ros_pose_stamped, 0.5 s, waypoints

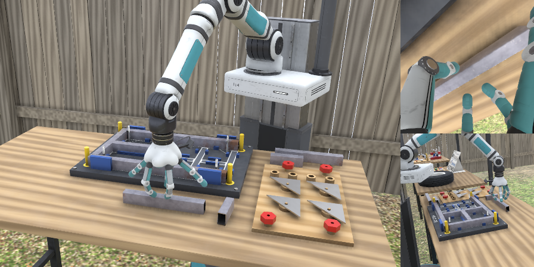R 665 19 38, -1 -1 -100, 92 39 -1, 51, tips 0 -34 147, 112 -37 129, 20 27 146, -19 27 147, -113 -37 129. Base. Camera 1430 698 597, -76 -55 -35, -59 81 2
pose: {position: {x: 0.6655, y: 0.0187, z: 0.0381}, orientation: {x: -0.554, y: -0.833, z: 0.004, w: 0.000}}
gripper: {position: 0.0510}
thumb: {thumb_x: 0.0000, thumb_y: -0.0335, thumb_z: 0.1467}
index: {index_x: 0.1124, index_y: -0.0369, index_z: 0.1290}
middle: {middle_x: 0.0200, middle_y: 0.0271, middle_z: 0.1463}
ring: {ring_x: -0.0193, ring_y: 0.0271, ring_z: 0.1468}
little: {little_x: -0.1132, little_y: -0.0368, little_z: 0.1288}
base: {forward: 0.0000, left: 0.0000, turn_left: 0.000}

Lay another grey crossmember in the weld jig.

pose: {position: {x: 0.6652, y: 0.0176, z: 0.0243}, orientation: {x: -0.554, y: -0.833, z: -0.002, w: 0.003}}
gripper: {position: 0.0412}
thumb: {thumb_x: 0.0000, thumb_y: -0.0266, thumb_z: 0.1467}
index: {index_x: 0.1126, index_y: -0.0371, index_z: 0.1289}
middle: {middle_x: 0.0162, middle_y: 0.0227, middle_z: 0.1463}
ring: {ring_x: -0.0157, ring_y: 0.0211, ring_z: 0.1469}
little: {little_x: -0.1134, little_y: -0.0365, little_z: 0.1285}
